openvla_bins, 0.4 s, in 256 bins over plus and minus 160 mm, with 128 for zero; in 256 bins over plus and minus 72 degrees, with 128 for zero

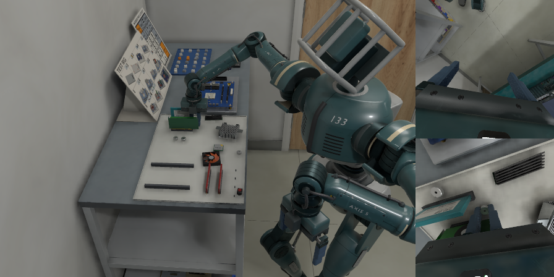R -53 -69 1787, 4 79 62, 99 6 -15, 18. L 223 248 970, 4 79 62, 49 52 -70, 110. Base. Camera 1916, -4 -79 -62

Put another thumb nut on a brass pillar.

127 116 119 128 128 128 0 128 128 128 128 128 128 255 128 128 128
